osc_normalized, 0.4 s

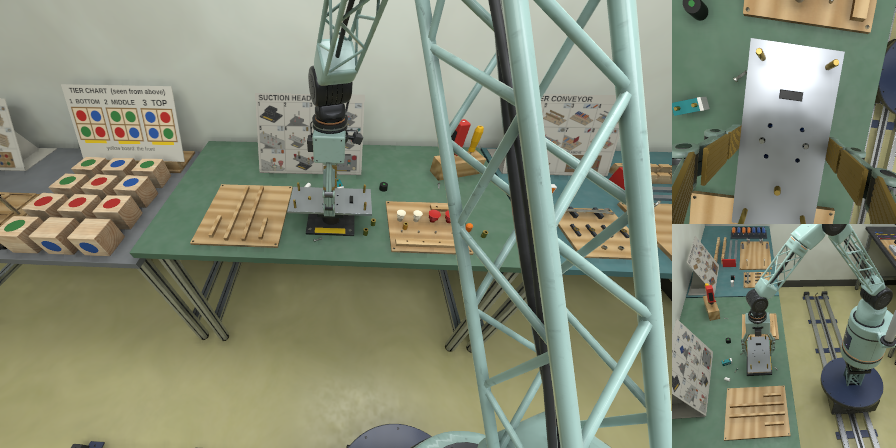R 732 264 97, 0 1 -100, -100 0 0, 119. Camera 61 214 673, 69 3 -72, 5 -100 0

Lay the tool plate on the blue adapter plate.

[0.001, 0.001, -0.008, -0.001, 0.004, 0.000, -0.47]
